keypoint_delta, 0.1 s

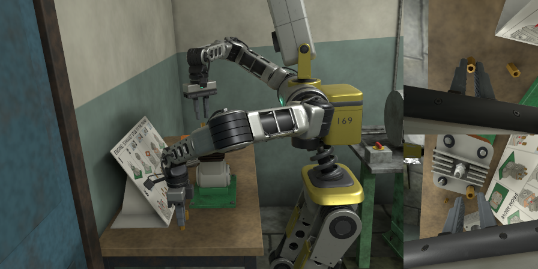R -25 327 1281, 0 100 0, -91 0 -41, 22. L -108 573 983, 0 100 0, 11 0 99, 13. Base. Camera 616, -2 30 95, 100 8 0

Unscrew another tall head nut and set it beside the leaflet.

R501518500500500499500500500 L500508500499500493501500507 B500500500
